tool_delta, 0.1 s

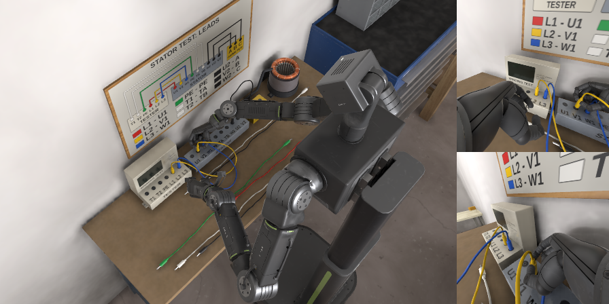R -112 1465 922, -18 69 -70, -97 0 25, 1, tips 14 29 90, 16 47 92, 6 38 52, -9 36 47, -18 35 43. L -99 1426 772, 6 69 72, 100 -1 -8, 8, tips 15 -25 90, 15 -54 91, 6 -36 62, -8 -33 56, -18 -33 50. Base. Camera 2383, 0 85 53, 100 -1 0

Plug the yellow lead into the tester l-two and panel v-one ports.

R500500500500500500499t502510495i501490494m500499501r500500500l500500500 L500500500500500500501t501500500i500500500m500500499r500500500l500500499 B500500500
